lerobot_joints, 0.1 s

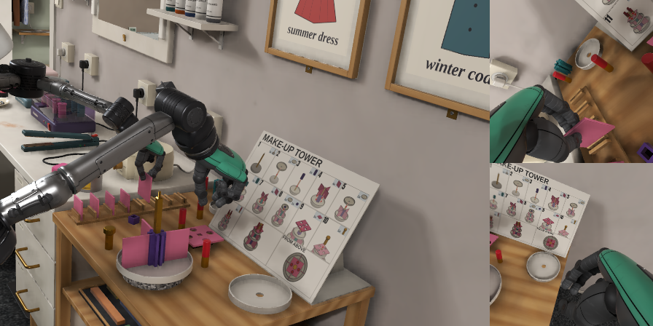R joints 83 80 -45 100 -83 76 -160, 532 -353 1032, -3 29 -96, 99 10 0, 13, tips 15 33 125, 23 61 125, 7 61 126, -10 40 66, -22 39 59. L joints 100 52 -92 110 47 -87 69, 569 223 852, -5 24 -97, -98 -22 -1, 0, tips 15 -39 123, 24 -52 125, 7 -53 124, -10 -40 61, -21 -39 55. Torso joints 168. Base. Camera 171 -1254 1432, 40 86 -32, 92 -38 11
{"right_j1.pos": 82.9, "right_j2.pos": 80.2, "right_j3.pos": -45.0, "right_j4.pos": 100.5, "right_j5.pos": -83.4, "right_j6.pos": 75.5, "right_j7.pos": -160.5, "right_grip.pos": 14, "right_thumb_x.pos": 15.3, "right_thumb_y.pos": 32.9, "right_thumb_z.pos": 124.5, "right_index_x.pos": 23.5, "right_index_y.pos": 60.8, "right_index_z.pos": 125.4, "right_middle_x.pos": 6.6, "right_middle_y.pos": 61.0, "right_middle_z.pos": 125.6, "right_ring_x.pos": -10.0, "right_ring_y.pos": 40.2, "right_ring_z.pos": 65.9, "right_little_x.pos": -21.7, "right_little_y.pos": 38.9, "right_little_z.pos": 59.4, "left_j1.pos": 99.8, "left_j2.pos": 51.5, "left_j3.pos": -92.0, "left_j4.pos": 110.2, "left_j5.pos": 46.9, "left_j6.pos": -87.1, "left_j7.pos": 69.0, "left_grip.pos": 0, "left_thumb_x.pos": 15.0, "left_thumb_y.pos": -38.6, "left_thumb_z.pos": 123.3, "left_index_x.pos": 23.8, "left_index_y.pos": -52.5, "left_index_z.pos": 125.2, "left_middle_x.pos": 6.9, "left_middle_y.pos": -53.1, "left_middle_z.pos": 124.3, "left_ring_x.pos": -9.8, "left_ring_y.pos": -40.3, "left_ring_z.pos": 60.5, "left_little_x.pos": -21.0, "left_little_y.pos": -39.4, "left_little_z.pos": 54.8, "t1.pos": 167.8, "forward.pos": 0.0, "left.pos": 0.0, "turn_left.pos": 0.0}

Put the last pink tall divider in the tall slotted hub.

{"right_j1.pos": 83.0, "right_j2.pos": 80.2, "right_j3.pos": -44.9, "right_j4.pos": 100.5, "right_j5.pos": -83.3, "right_j6.pos": 75.7, "right_j7.pos": -160.4, "right_grip.pos": 14, "right_thumb_x.pos": 15.4, "right_thumb_y.pos": 32.7, "right_thumb_z.pos": 124.6, "right_index_x.pos": 23.6, "right_index_y.pos": 61.2, "right_index_z.pos": 125.9, "right_middle_x.pos": 6.6, "right_middle_y.pos": 61.1, "right_middle_z.pos": 125.7, "right_ring_x.pos": -10.0, "right_ring_y.pos": 40.1, "right_ring_z.pos": 66.4, "right_little_x.pos": -21.4, "right_little_y.pos": 39.6, "right_little_z.pos": 59.2, "left_j1.pos": 100.9, "left_j2.pos": 42.6, "left_j3.pos": -90.5, "left_j4.pos": 105.2, "left_j5.pos": 48.4, "left_j6.pos": -90.7, "left_j7.pos": 70.5, "left_grip.pos": 0, "left_thumb_x.pos": 16.8, "left_thumb_y.pos": -53.1, "left_thumb_z.pos": 117.6, "left_index_x.pos": 21.7, "left_index_y.pos": -45.2, "left_index_z.pos": 122.1, "left_middle_x.pos": 5.7, "left_middle_y.pos": -47.5, "left_middle_z.pos": 121.6, "left_ring_x.pos": -9.8, "left_ring_y.pos": -40.9, "left_ring_z.pos": 58.3, "left_little_x.pos": -20.8, "left_little_y.pos": -39.4, "left_little_z.pos": 53.9, "t1.pos": 167.0, "forward.pos": 0.0, "left.pos": 0.0, "turn_left.pos": 0.0}
